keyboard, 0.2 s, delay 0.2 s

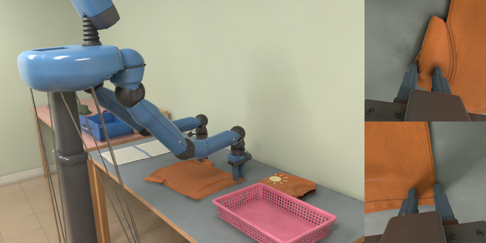R 235 741 1676, 0 100 0, 80 0 60, 30. L 73 739 1948, 0 100 0, -80 0 -60, 27. Base. Camera 759, -2 25 97, 100 6 0

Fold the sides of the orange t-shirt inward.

L> z3
